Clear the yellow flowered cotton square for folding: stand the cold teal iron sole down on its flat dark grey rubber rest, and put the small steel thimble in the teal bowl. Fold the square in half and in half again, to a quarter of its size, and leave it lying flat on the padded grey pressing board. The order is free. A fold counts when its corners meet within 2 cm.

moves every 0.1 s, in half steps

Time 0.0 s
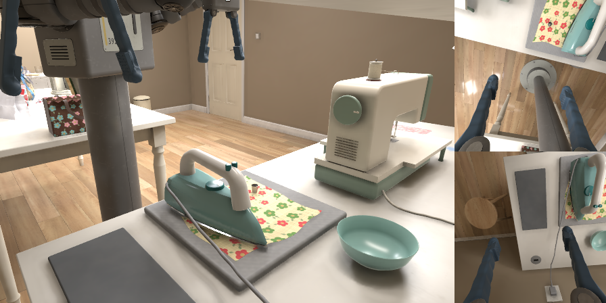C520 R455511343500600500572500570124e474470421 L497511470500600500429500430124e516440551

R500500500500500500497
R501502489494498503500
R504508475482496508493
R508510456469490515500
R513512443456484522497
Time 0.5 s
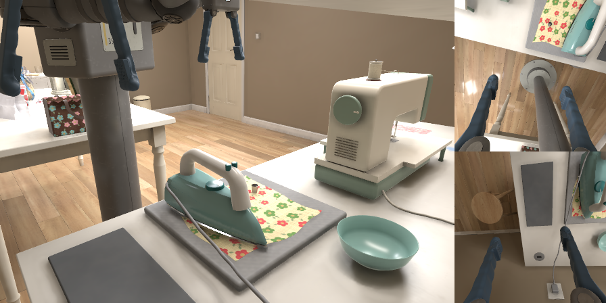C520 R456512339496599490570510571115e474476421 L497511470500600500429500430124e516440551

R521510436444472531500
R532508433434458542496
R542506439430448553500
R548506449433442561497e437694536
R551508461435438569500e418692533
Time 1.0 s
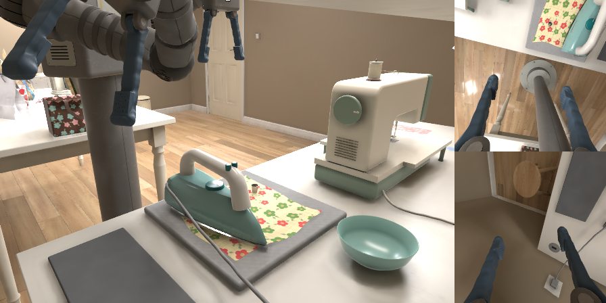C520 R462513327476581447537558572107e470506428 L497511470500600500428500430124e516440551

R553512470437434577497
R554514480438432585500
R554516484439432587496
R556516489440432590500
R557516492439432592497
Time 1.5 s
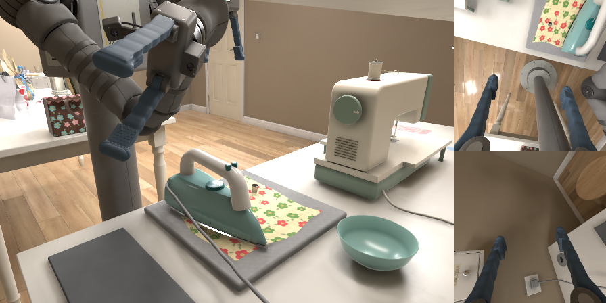C520 R472515323475536410466584543098e448540433 L497511470500600500429500430124e516440551

R562516495437432595500
R565516497434430596496
R569516499434430596500
R572516505435428594497
R575516509437426591500
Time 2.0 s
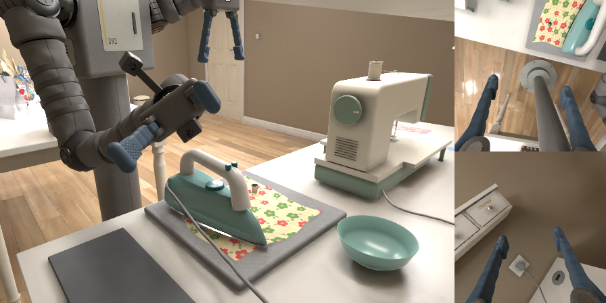C520 R485518322512488401414549483091e413559424 L497511470500600500428500430124e516440551

R574518515439426587496
R571520520441424584500
R568524526443424580497
R562526529446424578500
R555528532450424575497
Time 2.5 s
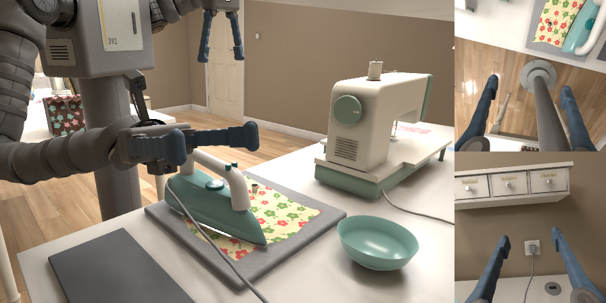C520 R498524327567477429426486434081e378552398 L497511470500600500428500430124e516440551

R545528538451424573500
R537528545452422572496
R527528551453424570500
R517526553456426567497
R506524556458430564500
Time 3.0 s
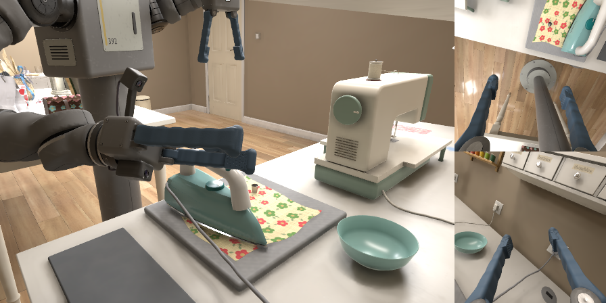C520 R505530337597502476482440422074e361522371 L497511470500600500429500430124e516440551

R498522558459432559496
R492520564459434555500
R486522572459434555500
R481522576458434552500
R476522578459436550500
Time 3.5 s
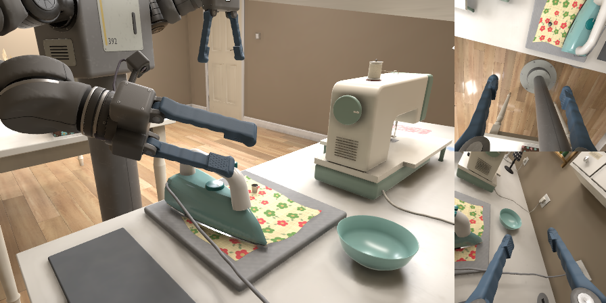C520 R504535351592536513537425446070e362499360 L497511470500600500429500430124e516440551

R473520579461438547500
R474520581460440544500
R475518584460442544500
R475518587458442543500
R478518591458440543500
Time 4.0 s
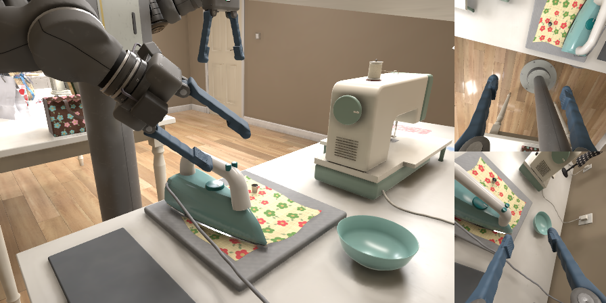C520 R499538367567567532573432488070e371496357 L497511470500600500428500430124e516440551

R479518593456438544500
R480518596455438546500
R481516594452438547500
R482516592450440546500
R482516588447442546500
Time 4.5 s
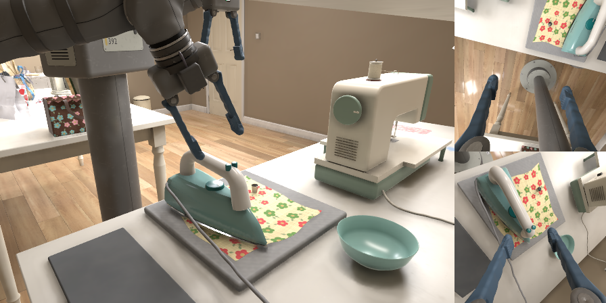C520 R495542386531591528584460538070e391499357 L497511470500600500429500430124e516440551

R482514583447446544500
R483512573448450542500
R486510556454458534500
R488506539466470525500
R493504521478482515500
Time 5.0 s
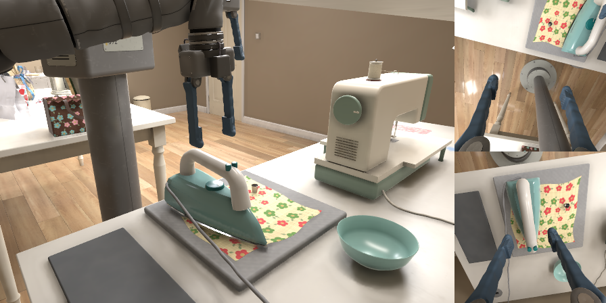C520 R492544398503600503573496568070e415496361 L497511470500600500429500430124e516440551

hold
hold
R499500502
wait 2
R500510500
R500522500500502500496
